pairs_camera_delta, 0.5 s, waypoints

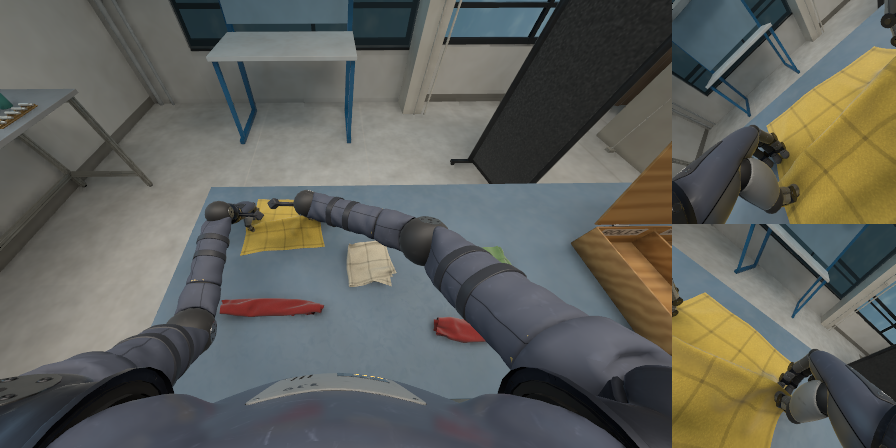R -87 -26 818, 0 58 81, 4 -81 58, 0, tips 17 44 122, 22 58 125, 4 58 125, -13 53 122, -28 55 109. L -310 -3 853, 0 57 82, -4 82 -57, 38, tips 15 -20 125, 21 -74 125, 4 -74 125, -13 -74 122, -27 -76 110. Base. Head 0 54. Camera 715, 0 -58 -81

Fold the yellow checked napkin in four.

R: position x=+0 y=+0 z=+0 thumb thumb_x=+0 thumb_y=+8 thumb_z=-3 index index_x=-1 index_y=-7 index_z=-3 middle middle_x=+0 middle_y=-2 middle_z=-1 ring ring_x=+0 ring_y=+0 ring_z=+0 little little_x=+0 little_y=+0 little_z=+0 | L: position x=+0 y=+7 z=+9 rotation rx=+0.1 ry=+0.0 rz=+0.0 grip=+1 thumb thumb_x=+0 thumb_y=+0 thumb_z=+0 index index_x=+0 index_y=-1 index_z=+0 middle middle_x=+0 middle_y=+0 middle_z=+0 ring ring_x=+0 ring_y=+1 ring_z=+0 little little_x=+0 little_y=-1 little_z=+0 | base forward=+0 left=+0 turn_left=+0.0 | head pan=-0.1 tilt=+0.0
